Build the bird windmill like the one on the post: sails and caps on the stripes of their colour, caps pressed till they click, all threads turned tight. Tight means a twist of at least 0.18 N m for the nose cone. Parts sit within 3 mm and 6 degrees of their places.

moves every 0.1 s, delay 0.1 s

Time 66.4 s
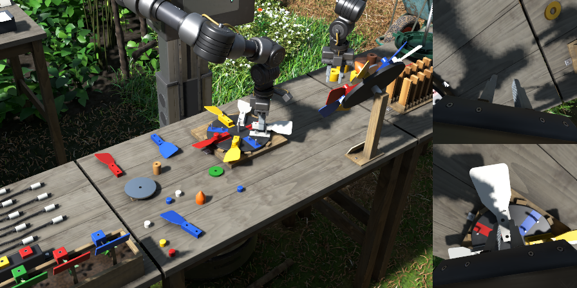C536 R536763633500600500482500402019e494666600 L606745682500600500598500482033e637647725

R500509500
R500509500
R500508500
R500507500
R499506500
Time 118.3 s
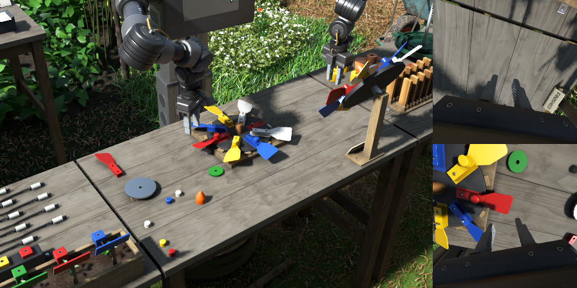C536 R473755616501600500451500413044e446656572 L606745682500600500560500420032e637647725

R443509474500512500500e412508501
R443508474500512500500e407510510
R443508474500512500500
R443509474500512500500
R444509475500511500500
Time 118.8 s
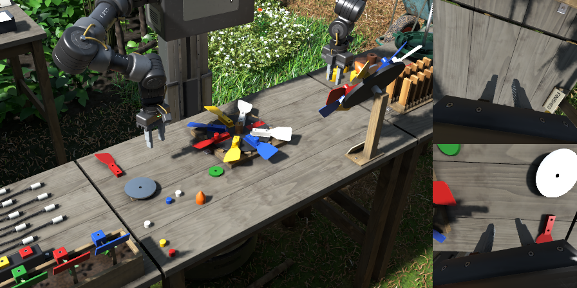C536 R443759602501600500434500425044e401659575 L606745682500600500560500420032e637647725

R445509475500511500500
R450509477500510500500
R456512480499509501500
R467513484499507501500
R477513489500505500500
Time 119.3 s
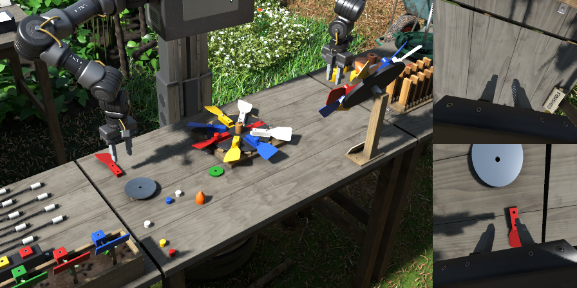C536 R417765591500600500422500438044e369658591 L606745682500600500560500420032e637647725

R487511493500503500500
R494508497
R499505499
R500502500
hold
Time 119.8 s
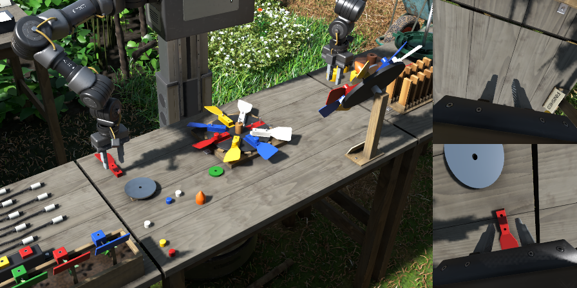C536 R412769588500600500419500441044e365660595 L606745682500600500560500420032e637647725

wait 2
R500501501500500500489
R500502502
R500504503500501500500
R501505504
R501508504
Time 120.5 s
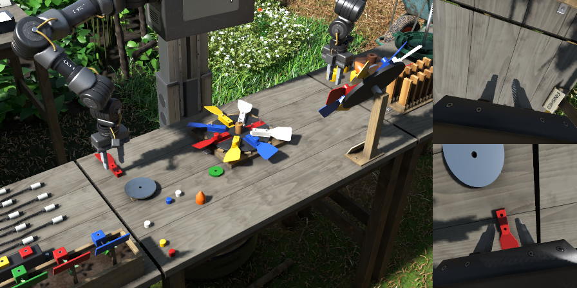C536 R412770589500600500419500441044e365660594 L606745682500600500560500420032e637647725

R500511503
R500514502
R500514501
R500511500
R500507500
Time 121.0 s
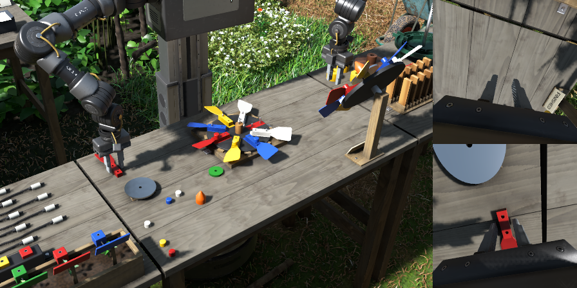C536 R412776590500600500419500442033e367663593 L606745682500600500560500420032e637647725

hold
hold
hold
R500500500500501500467
hold
hold
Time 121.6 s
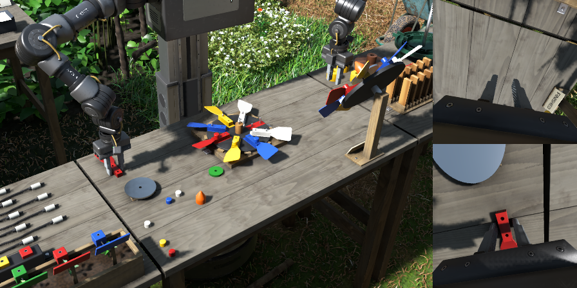C536 R412778590500600500419500442033e368664593 L606745682500600500560500420032e637647725

hold
hold
hold
R500498500
R500494500
R501488500
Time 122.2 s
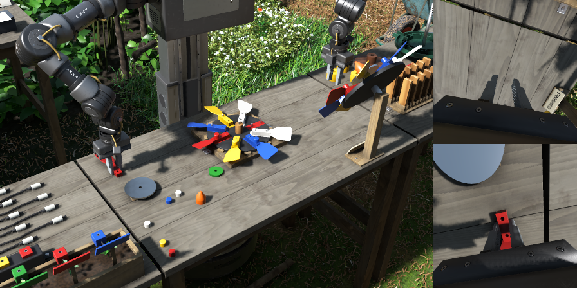C536 R412777590500600500418500442019e368664593 L606745682500600500560500420032e637647725

R501482501
R506477503500502500500
R513473506500505500500
R524472510500509500500
R534474514500512500500
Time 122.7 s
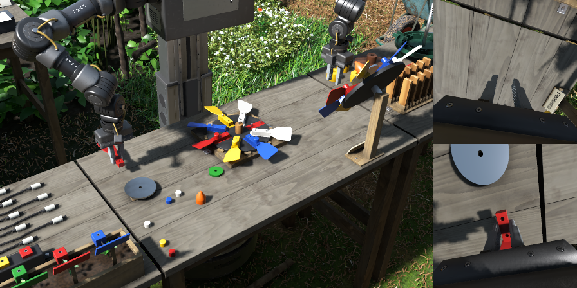C536 R416766592500600500416500446019e366660594 L606745682500600500560500420032e637647725

R543478518501515501500
R552481521501519500500e554499465
R556484523501521500500e567498463
R556485524500521500500
R556486526500521500500
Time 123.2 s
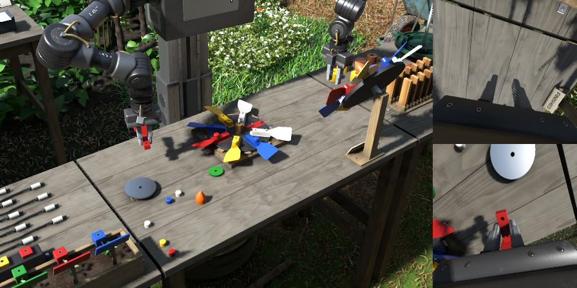C536 R441756602500600500403500475019e388659580 L606745682500600500560500420032e637647725

R555489528500521500500
R555492530501522500500
R555495530501522500500e589497498
R555497531500522500500e592491506
R556499530500522500500e587489514
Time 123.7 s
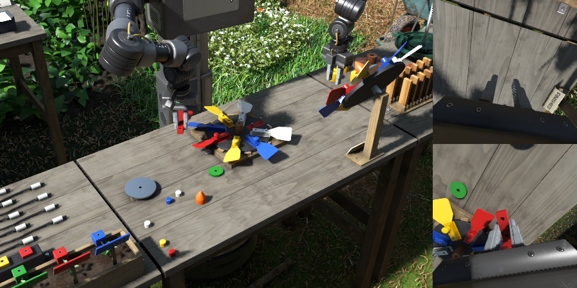C536 R470751617500600500401500512019e433659571 L606745682500600500560500420032e637647725

R556500530500522500500e577493520
R557500529500522500500e568496524
R556499528500521500500
R556499527500521499500
R557500528500522499500
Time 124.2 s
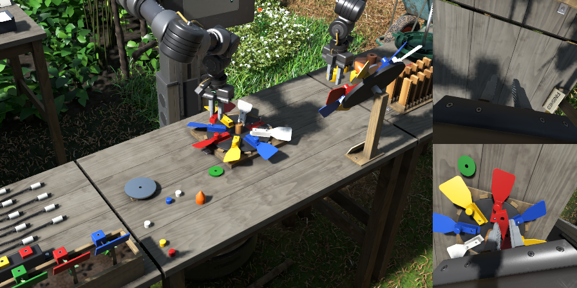C536 R499751632499600500413500549019e472656582 L606745682500600500560500420032e637647725

R557500528501522499500
R553501526500520499500
R547505523500518499500
R538509519500514499500e526508527
R529513514500511499500
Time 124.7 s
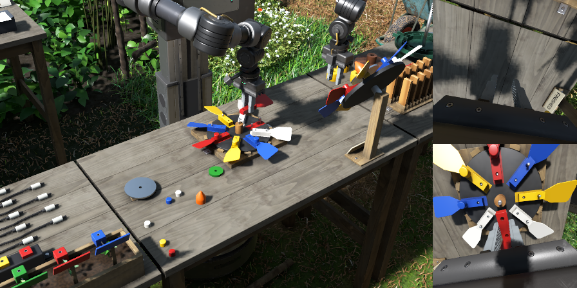C536 R526753645500600500436500577019e494659598 L606745682500600500560500420032e637647725

R518516508500507500500
R508518503500503500500
R502515501
R500510500
R500506500
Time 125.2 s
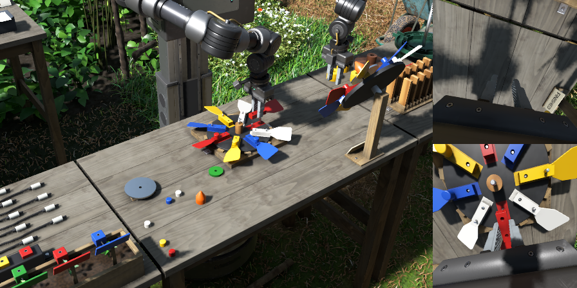C536 R533760648500600500442500582019e500665605 L606745682500600500560500420032e637647725

hold
hold
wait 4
R499501500
R498502500
R498504500
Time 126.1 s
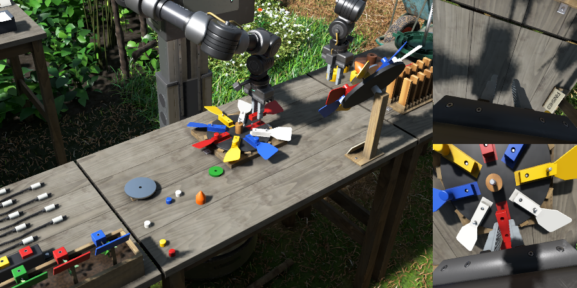C536 R533762648500600500442500582019e499666606 L606745682500600500560500420032e637647725

R499505499
R500505499
R500506500
R500507500
R500508500
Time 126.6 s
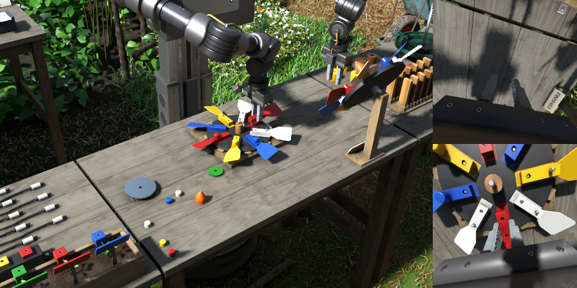C536 R533764648500600500442500582019e499668606 L606745682500600500560500420032e637647725

R500509500
R500509500
R500507500
R500505500
R500504500
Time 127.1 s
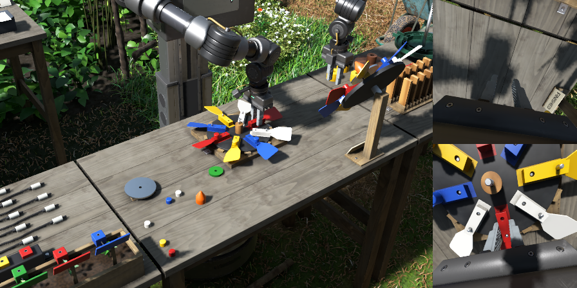C536 R533769648500600500442500582019e499672607 L606745682500600500560500420032e637647725

R499503500
hold
hold
R500500500500500500514
hold
hold
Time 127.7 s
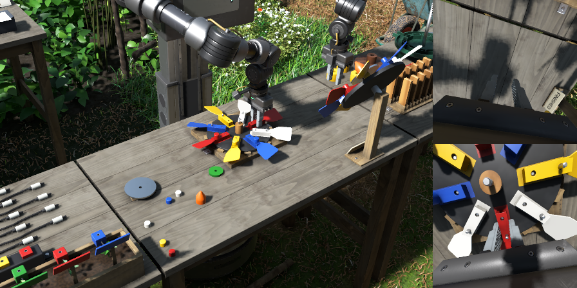C536 R533770648500600500442500582019e499673607 L606745682500600500560500420032e637647725

hold
R499498500
R499495500
R500489500
R500482500
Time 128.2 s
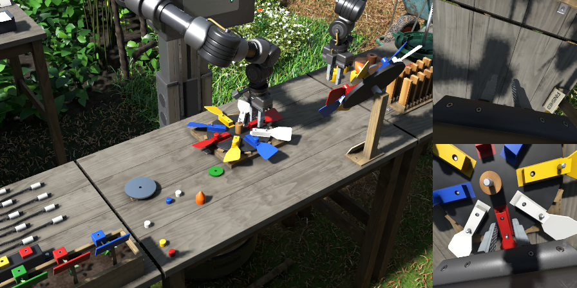C536 R533769648500600500442500582033e499672607 L606745682500600500560500420032e637647725

R499476499e501480495
R496471495
R491471489
R485476481500499500500
R479483472500498500500
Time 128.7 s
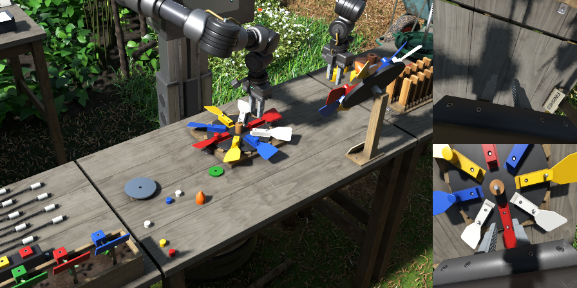C536 R531757646500600500442500582033e498662603 L606745682500600500560500420032e637647725

R472491462500497500500
R466496456500496500500
R463499452500496500500e454491465
R462501451500496501500e452491468
R463503451500496501500e449494471
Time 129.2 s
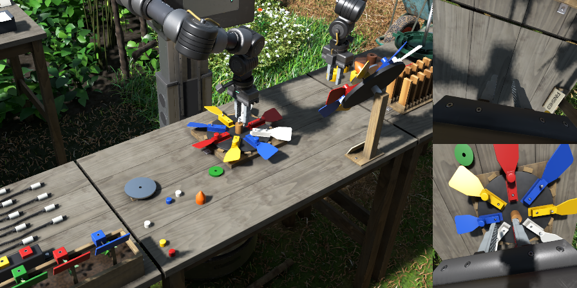C536 R516752626501600500438501578033e479657586 L606745682500600500560500420032e637647725

R462504451500496500500e446495474
R462506451500497500500
R463508451500497500500
R463508451500496500500
R463509452500496500500
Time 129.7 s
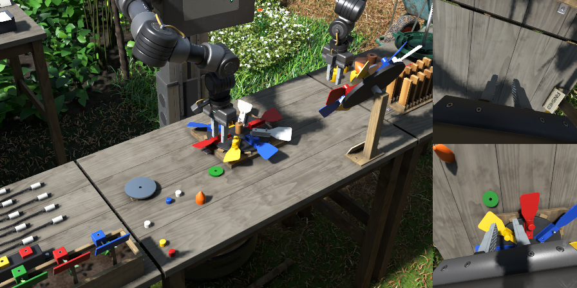C536 R497754601500600500433500574033e452655574 L606745682500600500560500420032e637647725

R463509452500496500500e456499494
R464509452500496500500e458496496
R463509450499496500500
R463509451499496500500
R464509452500497500500
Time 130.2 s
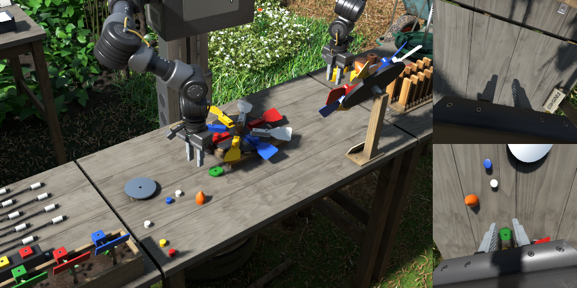C536 R478759575500600500428500569033e428654570 L606745682500600500560500420032e637647725

R467511457500497500500
R471512462499497500500e482511502
R479513471499498500500e489512502
R485513480500498500500e494510502
R491511489
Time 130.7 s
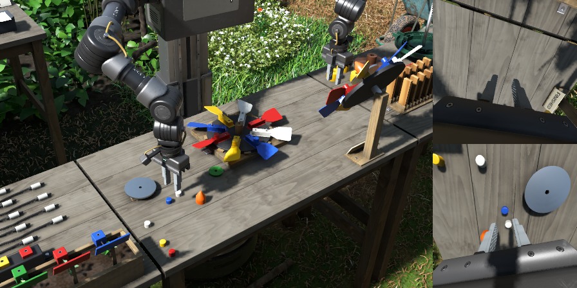C536 R462765554500600500424500565033e416658571 L606745682500600500560500420032e637647725

R496508496
R500505499
hold
hold
hold
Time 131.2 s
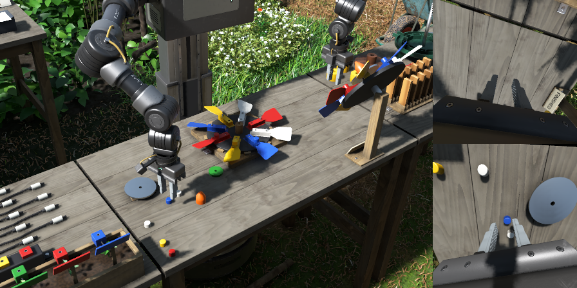C536 R459769551500600500423500564033e416660572 L606745682500600500560500420032e637647725

R499501501
R499502501
R499504502
R500506503
R500509503
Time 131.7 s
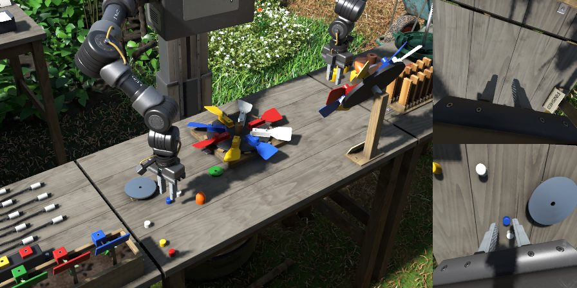C536 R459770552500600500423500564033e416661572 L606745682500600500560500420032e637647725

R500512502
R499514501
R499513501
R500510500
R500507500
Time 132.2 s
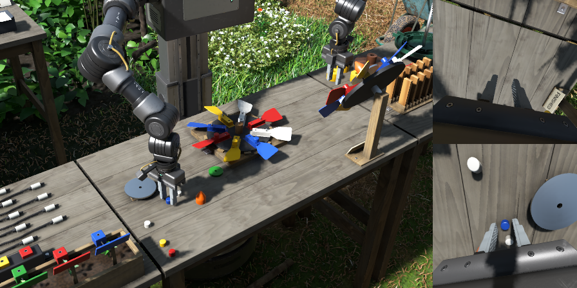C536 R459777553500600500423500564033e417665572 L606745682500600500560500420032e637647725

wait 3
R500500500
hold
hold
R500500500500500500467
hold
hold
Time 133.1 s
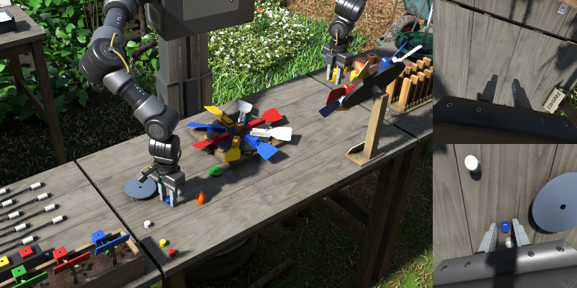C536 R459778553500600500423500564033e418667573 L606745682500600500560500420032e637647725

hold
hold
hold
R500498500
R500494500
R500488501
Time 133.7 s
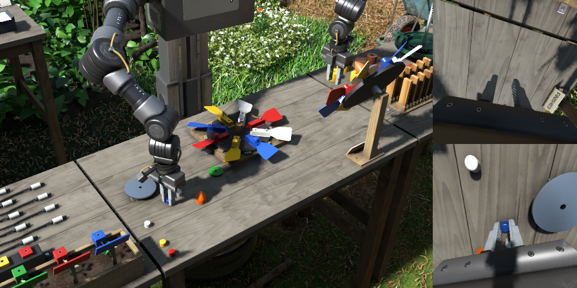C536 R459778553500600500423500564018e418666572 L606745682500600500560500420032e637647725

R500482502
R502477506500498500500
R505474513500495500500
R509475524500492501500
R513477534500489500500e502483498
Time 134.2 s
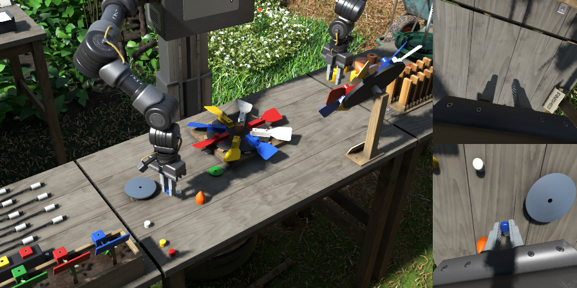C536 R460768555501600500421500562018e415660572 L606745682500600500560500420032e637647725

R517480544500485500500e506485498
R519484552501482500500e513491498
R521487557501481500500e522495498
R521487557500481500500e528496498
R521487557500481500500e536495499
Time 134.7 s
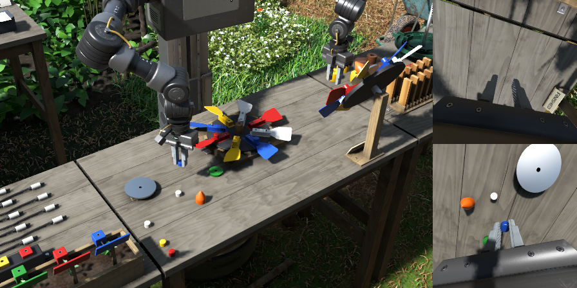C536 R469758579500600500407500538018e419654571 L606745682500600500560500420032e637646725

R522488558501480500500
R522489559501480500500
R521492558500481501500
R522494558500481501500
R522497558501480500500
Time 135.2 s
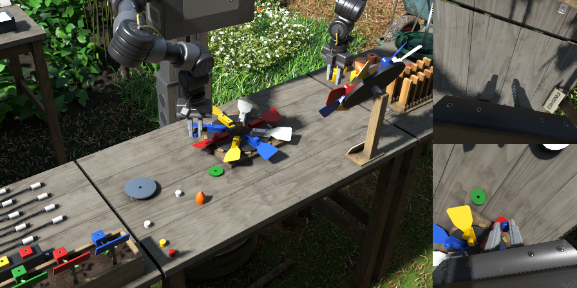C536 R480752609500600499400500503018e443653572 L606745682500600500560500420032e637646725

R521500555501481500500e566507524
R518504549500483500500
R514509540500486500500
R511513530500490500500
R507516518500494500500
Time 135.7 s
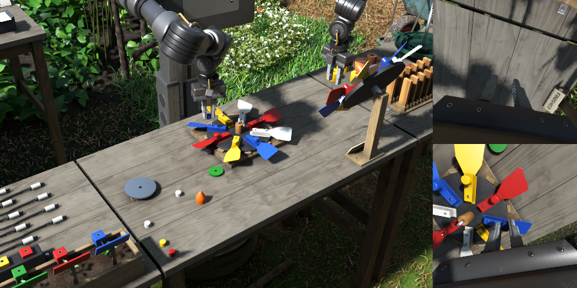C536 R490753636500600500404500472018e475658583 L606745682500600500560500420032e637647725

R503517509
R500515503
R499511500
R499506500
R500502500500499500500
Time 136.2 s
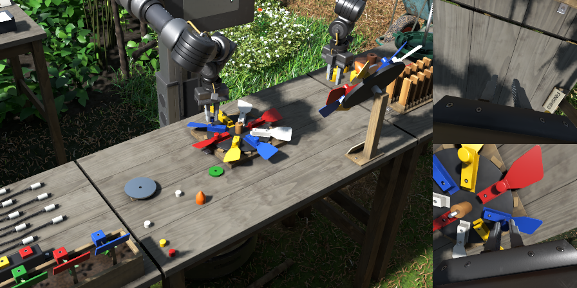C536 R492761641500600500406500466018e479666588 L606745682500600500560500420032e637647725

hold
hold
hold
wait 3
R500502499
R500504499
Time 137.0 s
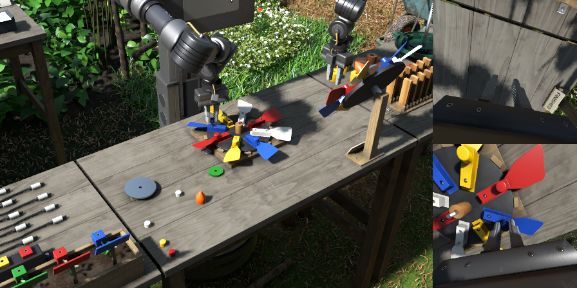C536 R492762641500600500406500466018e479667587 L606745682500600500560500420032e637647725

R500504500
R500504500
R500504500
R500505500
R500505500
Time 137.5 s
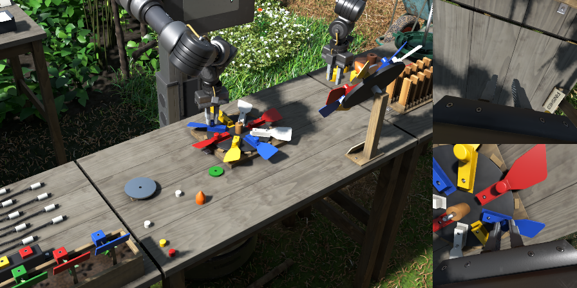C536 R492764641500600500406500466018e478669587 L606745682500600500560500420032e637647725

R500504500
R500504500
R500503500
R500504500
hold
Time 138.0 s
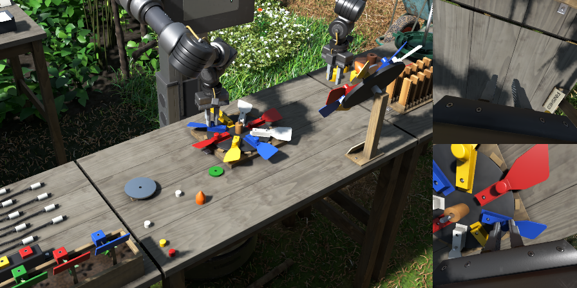C536 R492765641500600500406500466018e478670588 L606745682500600500560500420032e637647725

hold
hold
R499504500500500500514
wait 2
R500501500
R500498500
R500495500
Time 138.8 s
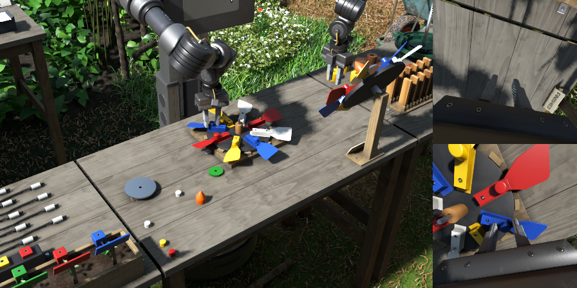C536 R492766641500600500406500466032e478671588 L606745682500600500560500420032e637647725

R500489500
R500483500
R499478495
R496476489
R493480479
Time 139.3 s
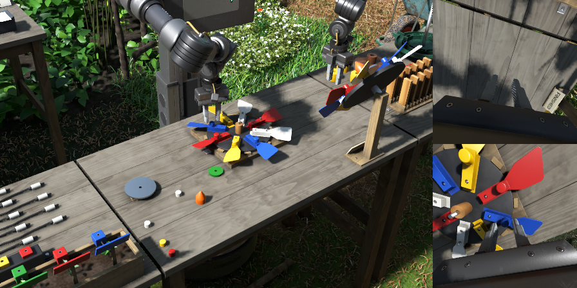C536 R492759640500600500406500466032e478665587 L606745682500600500560500420032e637647725

R489486469
R486493458e454484476
R483500450e443489475
R483505446e439494478
R482508444e439497483
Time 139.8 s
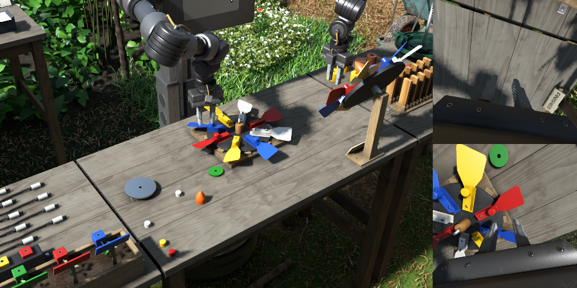C536 R487753622500600500406500465032e459656576 L606745682500600500560500420032e637647725

R482509444e444497488
R482510444e451498493
R482510444e457499496
R482509444e463498498
R482509443e470499500
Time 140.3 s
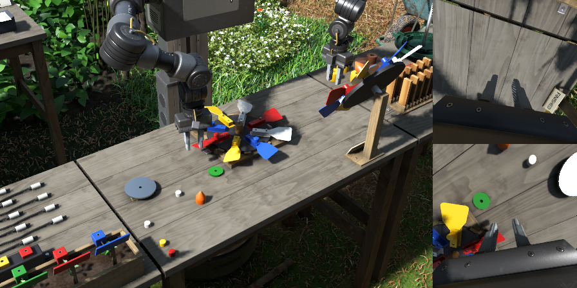C536 R477758593500600500406500466032e432655571 L606745682500600500560500420032e637647725

R482510445e476501501
R484511451e484503501
R486514458
R490514468e493512501
R494513478e494515502
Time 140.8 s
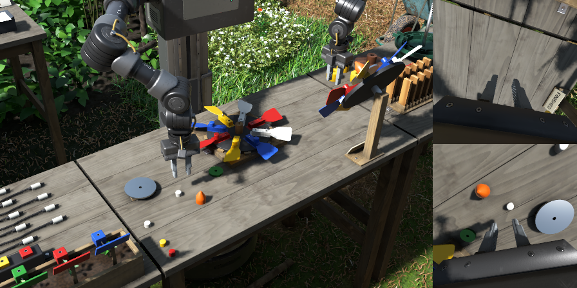C536 R468764566500600500406500466032e421656571 L606745682500600500560500420032e637646725

R496511488
R498508495
R500505499
R500502500
hold
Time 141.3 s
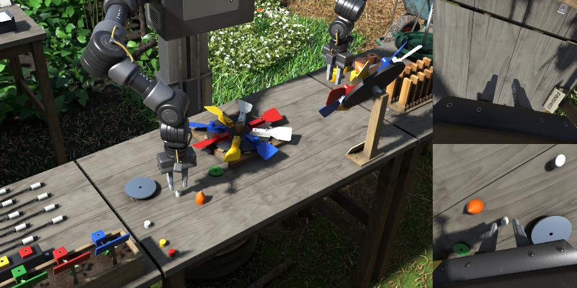C536 R466769560500600500406500466032e420661571 L606745682500600500560500420032e637647725

hold
hold
R500501501
R500502501
R500504502
R500506502
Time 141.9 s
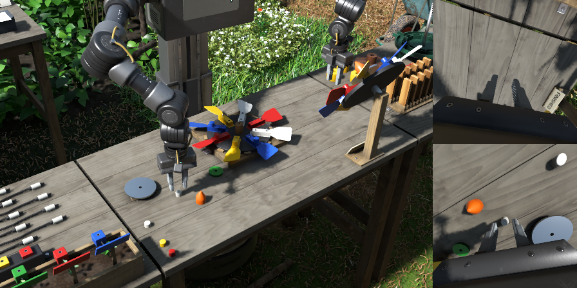C536 R466770560500600500406500466032e420661571 L606745682500600500560500420032e637646725

R500509503
R499512502
R500513501
R500513500
R500510500
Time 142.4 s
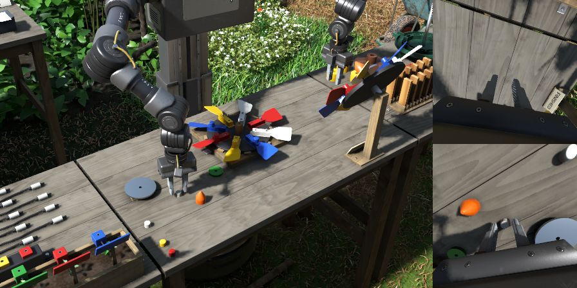C536 R466775561500600500406500466032e421665572 L606745682500600500560500420032e637646725

R500507501
R500503500
hold
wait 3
R500500500500500500468
hold
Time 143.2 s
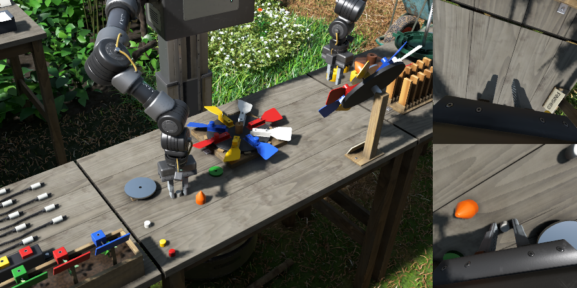C536 R466778561500600500406500466032e422667572 L606745682500600500560500420032e637646725

hold
hold
hold
hold
R500498500
R500494500
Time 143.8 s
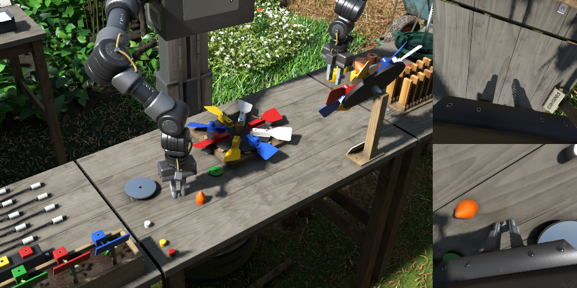C536 R466778561500600500406500466018e422667572 L606745682500600500560500420032e637646725

R500489500
R501482501500501500500
R504477505500502500500
R509473510500504500500
R517473516501507500500
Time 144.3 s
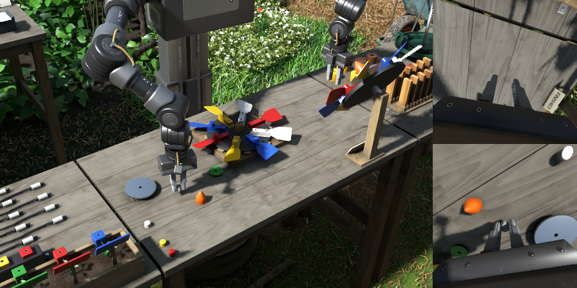C536 R467771562500600500406500467018e420663572 L606745682500600500560500420032e637646725

R525474523501510500500e514486498
R532478531500513500500e524490498
R538481536500515500500e533494499
R541484540501516500500e540499501
R543484541501517500500e544498503
